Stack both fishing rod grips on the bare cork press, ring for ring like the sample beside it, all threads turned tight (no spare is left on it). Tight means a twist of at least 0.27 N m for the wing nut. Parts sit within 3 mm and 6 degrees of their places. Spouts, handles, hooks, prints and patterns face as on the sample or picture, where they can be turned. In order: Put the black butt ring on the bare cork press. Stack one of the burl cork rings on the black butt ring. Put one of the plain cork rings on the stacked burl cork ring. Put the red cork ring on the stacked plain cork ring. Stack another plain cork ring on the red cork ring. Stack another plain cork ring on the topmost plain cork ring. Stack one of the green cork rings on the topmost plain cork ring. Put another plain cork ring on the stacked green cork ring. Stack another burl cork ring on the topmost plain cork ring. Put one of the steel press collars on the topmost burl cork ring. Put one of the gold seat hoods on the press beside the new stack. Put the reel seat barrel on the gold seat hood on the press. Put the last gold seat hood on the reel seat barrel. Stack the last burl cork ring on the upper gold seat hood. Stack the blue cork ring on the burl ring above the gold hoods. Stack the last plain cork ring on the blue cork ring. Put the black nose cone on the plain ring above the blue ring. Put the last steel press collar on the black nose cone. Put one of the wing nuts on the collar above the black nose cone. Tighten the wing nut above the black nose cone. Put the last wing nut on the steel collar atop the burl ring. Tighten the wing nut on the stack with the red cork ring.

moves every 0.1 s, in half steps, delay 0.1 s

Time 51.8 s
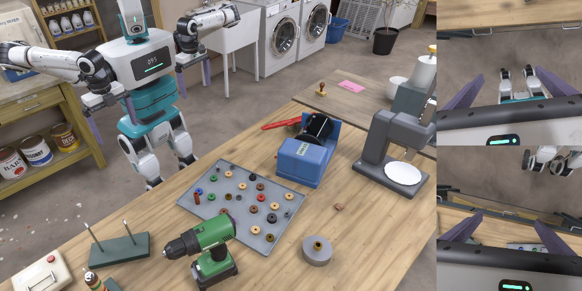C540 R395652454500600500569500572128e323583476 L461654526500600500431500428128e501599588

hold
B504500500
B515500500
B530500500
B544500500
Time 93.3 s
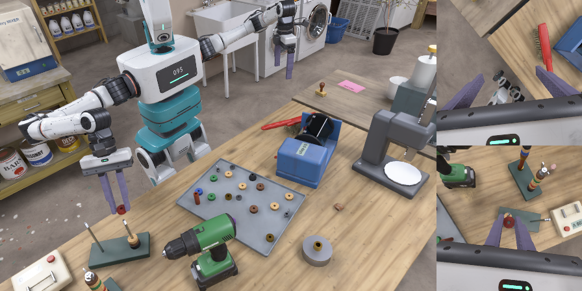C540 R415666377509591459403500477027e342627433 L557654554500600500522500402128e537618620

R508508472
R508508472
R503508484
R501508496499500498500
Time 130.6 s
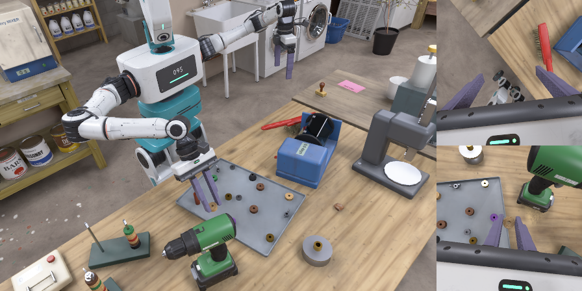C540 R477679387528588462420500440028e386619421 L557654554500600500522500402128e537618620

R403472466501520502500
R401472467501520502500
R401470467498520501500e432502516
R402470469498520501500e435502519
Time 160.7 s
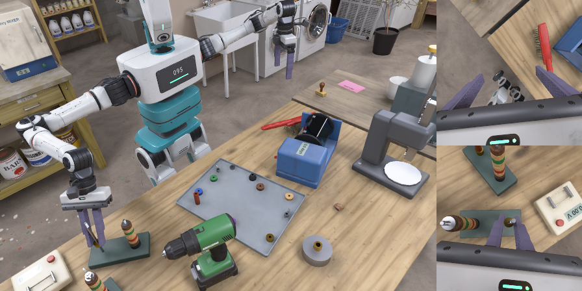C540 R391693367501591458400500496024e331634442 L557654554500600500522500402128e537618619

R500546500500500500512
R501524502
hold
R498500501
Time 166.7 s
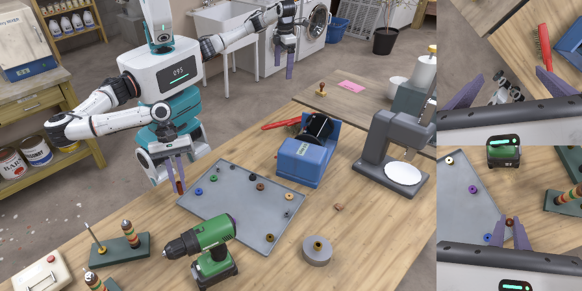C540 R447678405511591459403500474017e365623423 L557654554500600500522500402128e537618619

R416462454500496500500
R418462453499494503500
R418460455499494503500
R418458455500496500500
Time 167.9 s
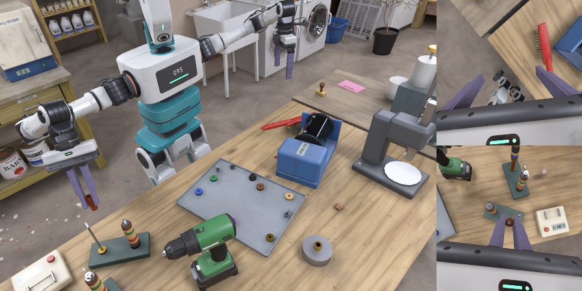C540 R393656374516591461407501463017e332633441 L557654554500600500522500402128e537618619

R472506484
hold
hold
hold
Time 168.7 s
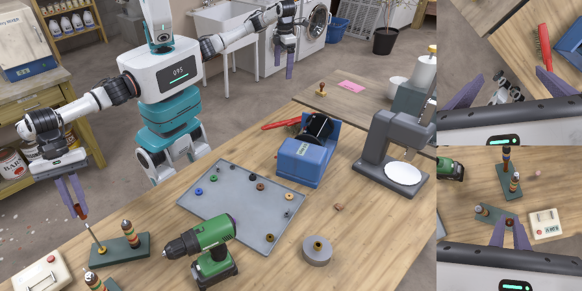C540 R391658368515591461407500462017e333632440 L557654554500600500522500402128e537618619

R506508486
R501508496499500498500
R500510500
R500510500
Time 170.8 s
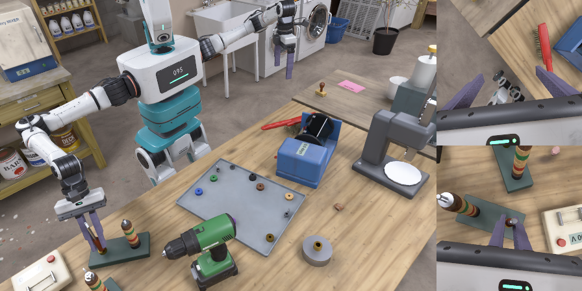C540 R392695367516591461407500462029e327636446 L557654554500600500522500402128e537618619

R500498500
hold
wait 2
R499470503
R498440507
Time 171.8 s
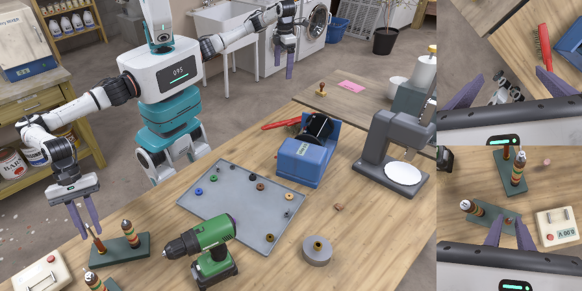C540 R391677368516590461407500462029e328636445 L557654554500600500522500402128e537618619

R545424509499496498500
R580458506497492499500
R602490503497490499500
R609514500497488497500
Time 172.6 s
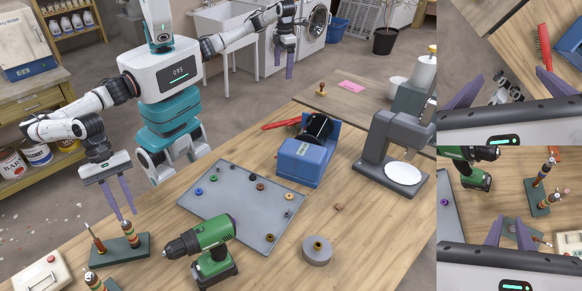C540 R428665371524588459413502451029e348626430 L557654554500600500521500402128e537618620

R610530502496488495500
R608528503494488496500
R608528503494488494500
R608528503494490494500
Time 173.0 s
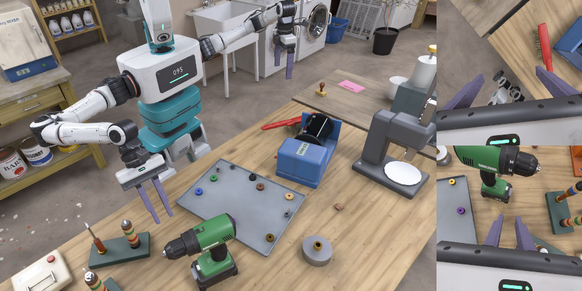C540 R452672372531586459418502443035e363624423 L557654554500600500522500402128e537618620

R608528501494490496500e578492481
R608526501492490496500
R608524501492490496500
R608528503494488496500
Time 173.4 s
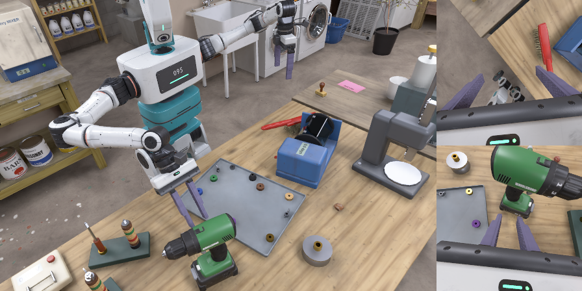C540 R476678373536583458422502437036e381624420 L557654554500600500522500402128e537618619

R608528501494488494500
R608528501492490494500
R608526503492490496500
R608526501492490496500
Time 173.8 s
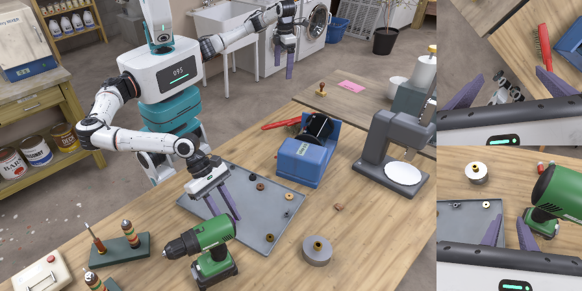C540 R497684374542581458427502431036e396626420 L557654554500600500522500402128e537618619

R605530500492490496500
R597536500492492496500
R563544501494494496500
R527550498
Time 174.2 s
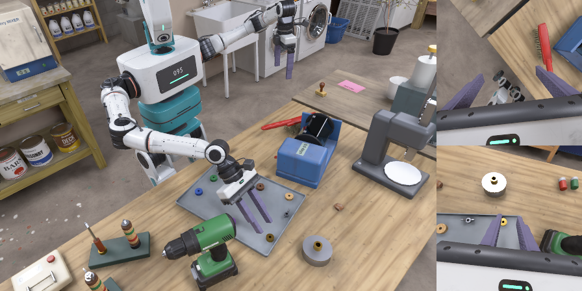C540 R522692376547577458433500426036e420634427 L557654554500600500522500402128e537618619

R503534495
R499510498
hold
hold
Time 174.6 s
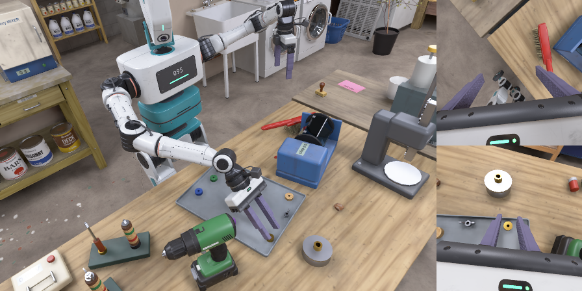C540 R524698375548577457434500425036e420636428 L557654554500600500522500402128e537618619

R499514498
R499528498
R500534500
R500528500
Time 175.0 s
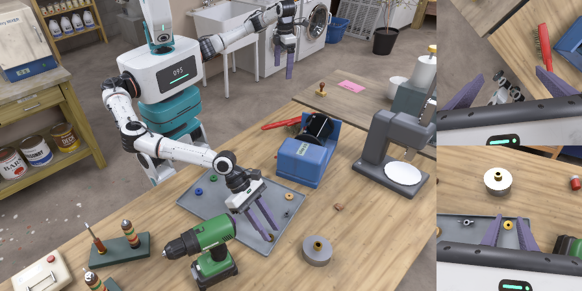C540 R524701375548576457434500425036e421638428 L557654554500600500522500402128e537618619

R498518501
hold
hold
R500500500500500500483
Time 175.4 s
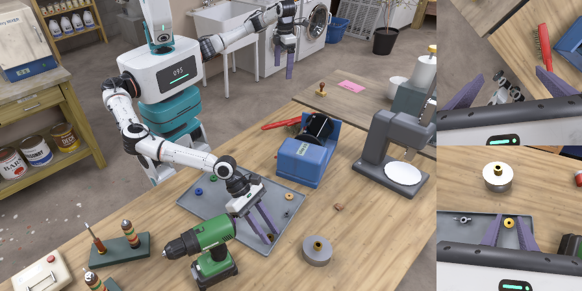C540 R524705375548576457434500425036e421640428 L557654554500600500522500402128e537618619

hold
hold
hold
hold
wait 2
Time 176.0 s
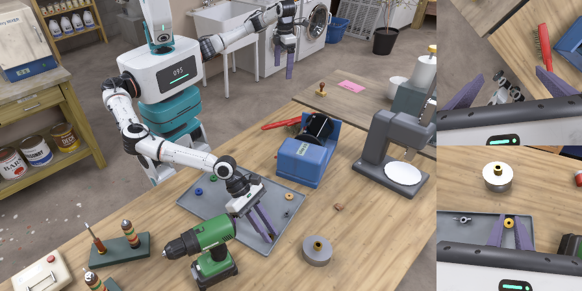C540 R524705375548576457434500425023e421640428 L557654554500600500522500402128e537618619

hold
R498472501
R491446499e484464490
R461438496501504502500
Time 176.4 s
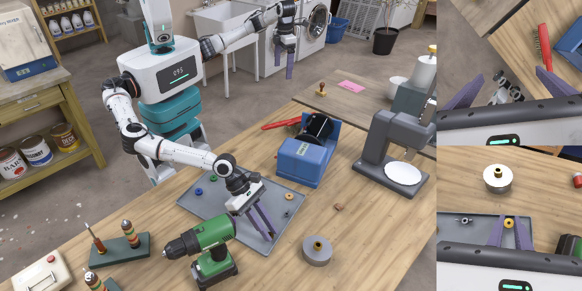C540 R523699375549576457434500425022e419636427 L557654554500600500522500402128e537619619

R429446494501508502500
R409454492503510501500
R398464491503510501500
R396468492503510501500
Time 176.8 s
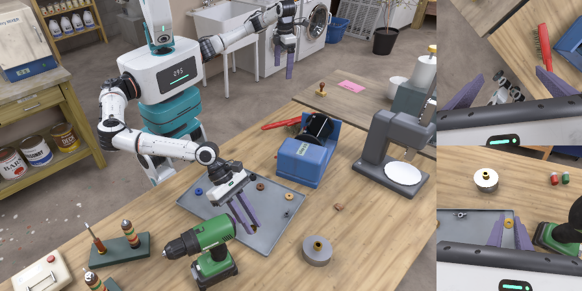C540 R507689373545577455429500429022e407630423 L557654554500600500521500402128e537619619

R396470492503510501500
R396470492501510502500
R396470492501510502500
R396468492503512501500
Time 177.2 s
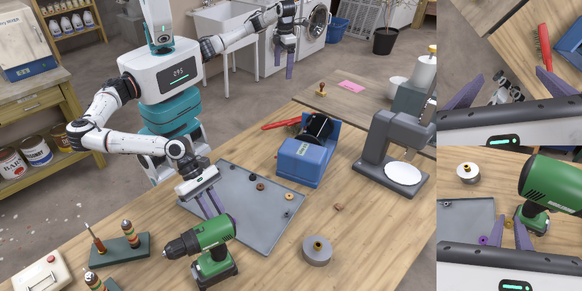C540 R485682371541577452424500435022e386626420 L557654554500600500522500402128e537619619

R396468492503512501500
R398470489501510502500e420492518
R398468489500510500500
R396470492500510500500
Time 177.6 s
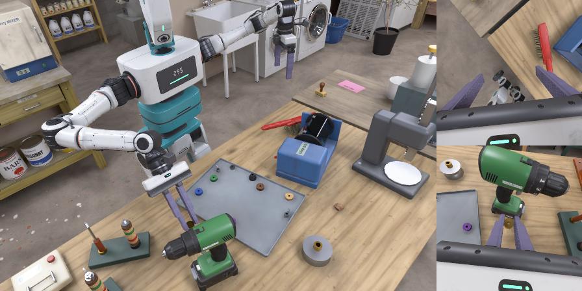C540 R459674369537577448418500442022e362625424 L557654554500600500522500402128e537618619

R396470492501510502500
R398468491501512502500
R398468491500512500500
R398468491500510500500
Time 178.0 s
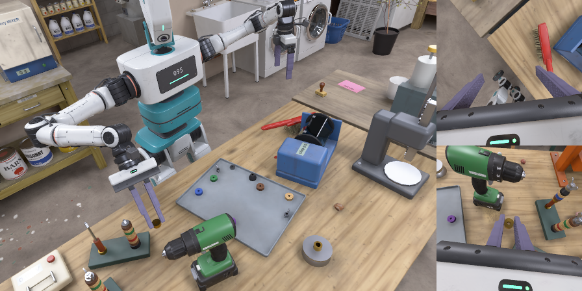C540 R439668367533577446414500448022e349627429 L557654554500600500522500402128e537619619

R398468491500510500500
R398470491500510500500
R398472491498512501500
R396478492498512501500
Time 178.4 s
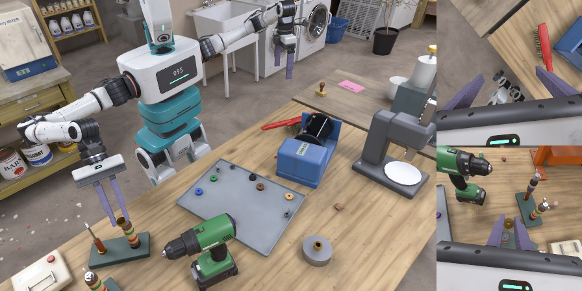C540 R414661364529577443410500456022e333633440 L557654554500600500522500402128e537619619

R398486491500510500500
R415498492500508500500
R437508493500508500500
R467506496
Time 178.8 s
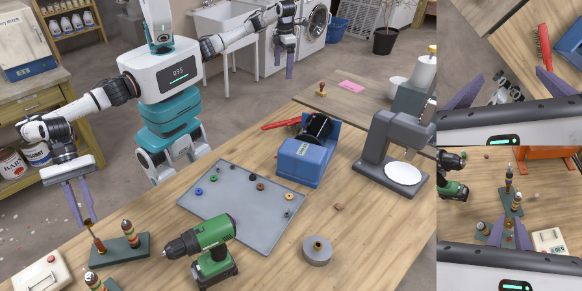C540 R395660362525577441408501462022e326637448 L557654554500600500522500402128e537619619

R491502499499502503500
R500500500
hold
R499500503
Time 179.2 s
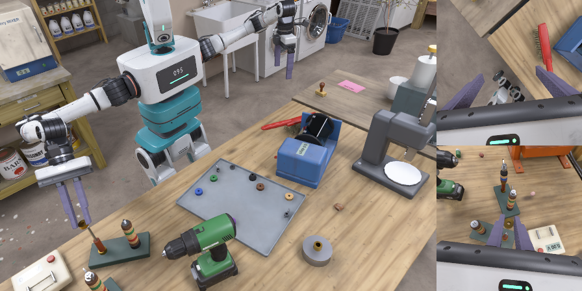C540 R394660362524576440407499463022e326637448 L557654554500600500522500402128e537619619

R497504509
R495506516
R492508520502500499500
R493508517
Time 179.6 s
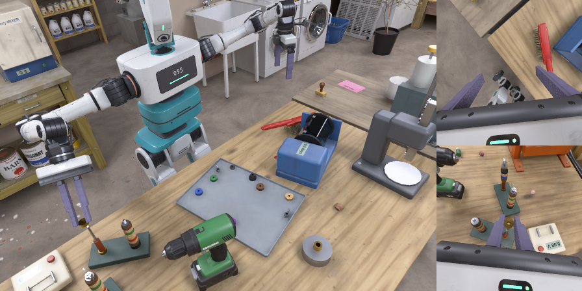C540 R392661365524577440407500463022e324638451 L557654554500600500522500402128e537618619

R495508510
R499508503
R500512500e501512502
R500512500e499508503
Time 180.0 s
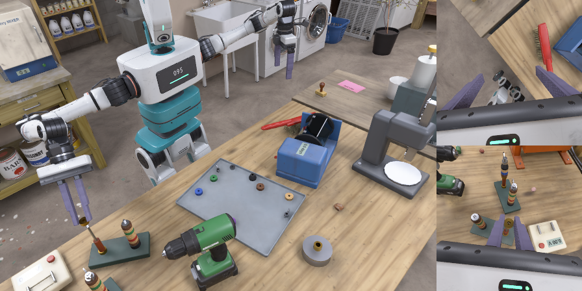C540 R392663366524577441407500463022e323639452 L557654554500600500522500402128e537618619

R500506500
R501504502
hold
R500500500
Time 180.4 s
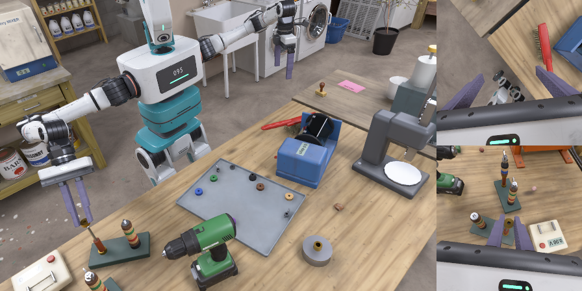C540 R392664366524577441407500463022e323640452 L557654554500600500522500402128e537618619

R500504500
R500522500
R500546500
R500566500
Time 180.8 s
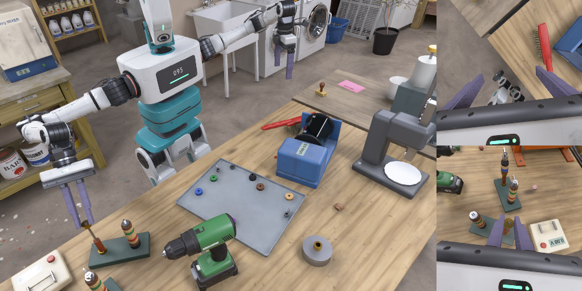C540 R392669366524577441407500463022e322640454 L557654554500600500522500402128e537618619

R500576500e489508518
R500568500e490508516
R503552501500498500513e495508510
R501528502500500500500e497504505
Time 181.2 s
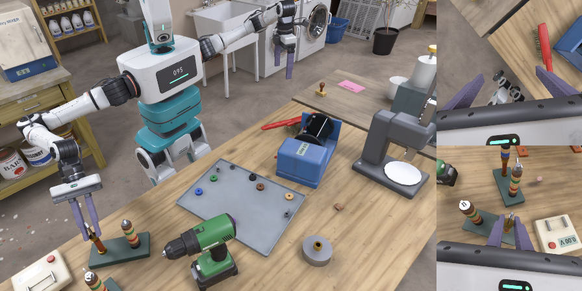C540 R392684366524577441407500462022e320642456 L557654554500600500521500402128e537618620

hold
hold
hold
R500500500
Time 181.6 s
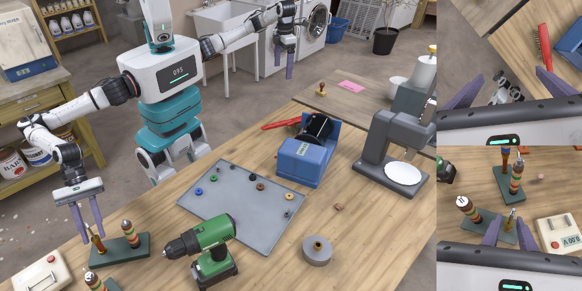C540 R392685367524577440407500463035e320642457 L557654554500600500522500402128e537618620

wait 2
R499474503
R496446508
R497420511
R501408515500498500500
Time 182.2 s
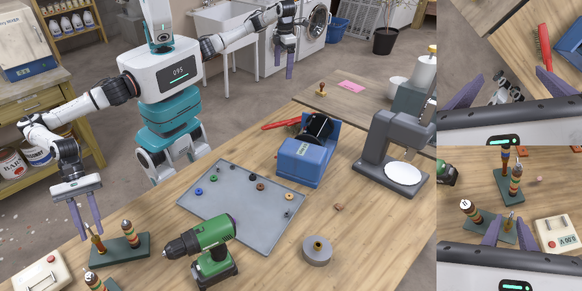C540 R391679367524577440407500463035e320641457 L557654554500600500522500402128e537618619

R520412523503496501500
R543428530503494503500
R572464534504490505500
R590498538506486506500
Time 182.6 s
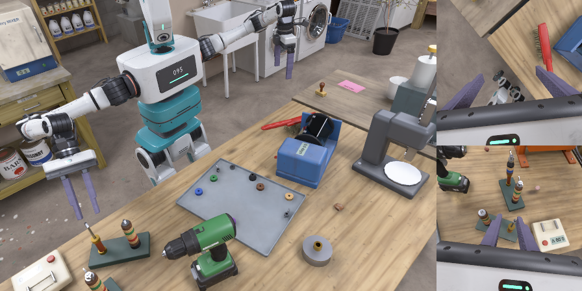C540 R398659373525578442409499459035e325637449 L557654554500600500522500402128e537618619

R595518541506486506500
R595524541504486505500
R595526541504486505500
R595526541506486504500
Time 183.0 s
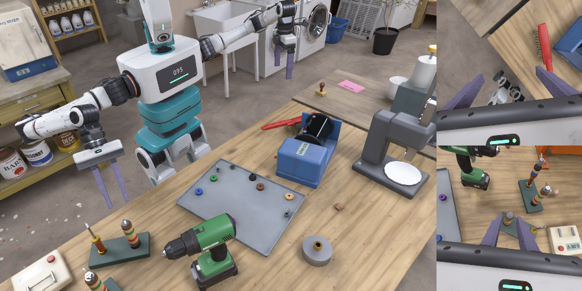C540 R419663383527581448414496450035e334632439 L557654554500600500522500402128e537618619

R595526541506486504500
R593526541506484504500e560474459
R593526541505484503500e564470463
R595522539505486503505e570476463
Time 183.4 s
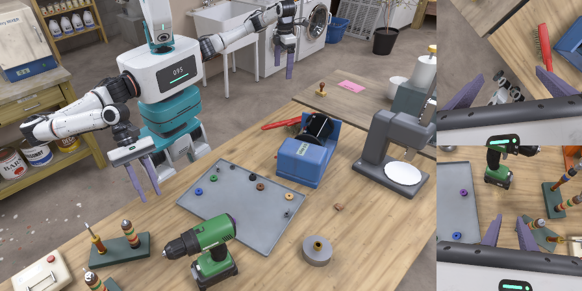C540 R439669392529584454420495440035e348626429 L557654554500600500522500402128e537618619

R595526541505486503500e577482465
R593526541505484503500
R593524541505484503500
R593524541505484503500
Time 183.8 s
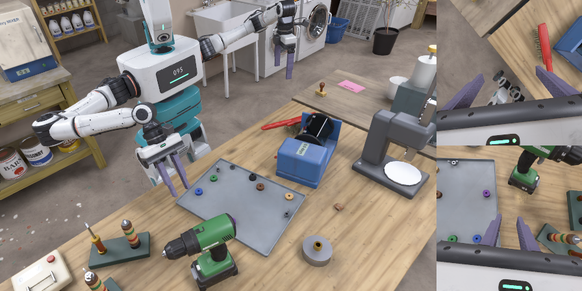C540 R460674401531587461427495431040e367622423 L557654554500600500522500402128e537618619

R595524541504484501500
R595524541504486501500e589492490
R593526541503486501500e587494495
R593524541503484501500e584498500
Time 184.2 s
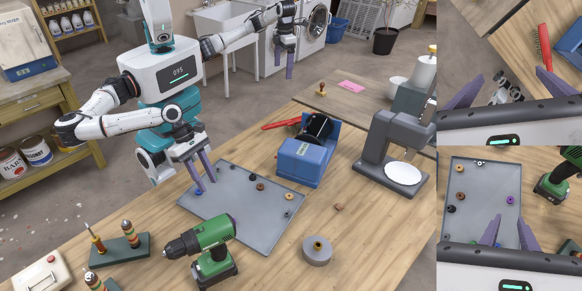C540 R481680411533589468435497424040e387621420 L557654554500600500522500402128e537618619

R593526541504484501500
R593524541504484501500
R593524541504484501500
R593524541504484499500
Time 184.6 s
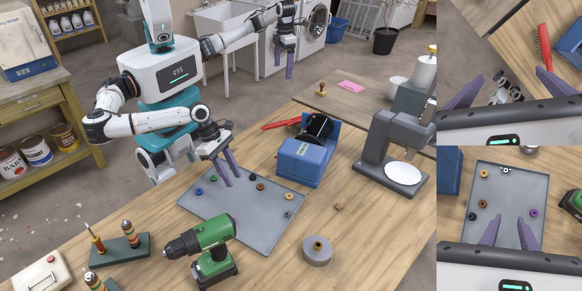C540 R499685419535590474444498417040e402622422 L557654554500600500522500402128e537618619

R591530540502486499500
R583534536502486499500
R552544523
R520548508501496497500
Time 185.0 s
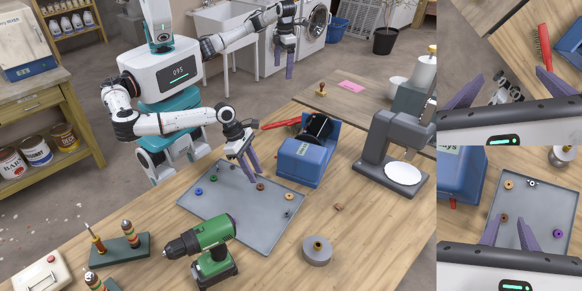C540 R520693429537591481454500411040e422628429 L557654554500600500522500402128e537618620

R504532499
R499510498499500498500
hold
hold
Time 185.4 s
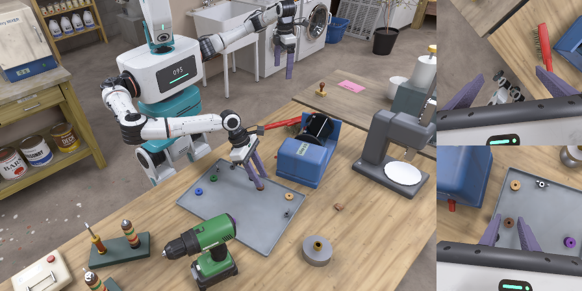C540 R521699430538591481455500411040e422630429 L557654554500600500521500402128e537618619

hold
hold
R499514496
R499528496
R499534496
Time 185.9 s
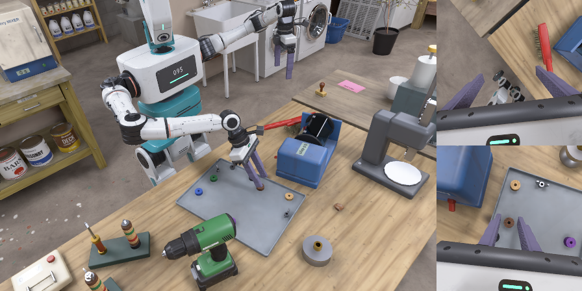C540 R521701429538591481455500411040e422632429 L557654554500600500522500402128e537618620

R499530498
R500518500
hold
hold
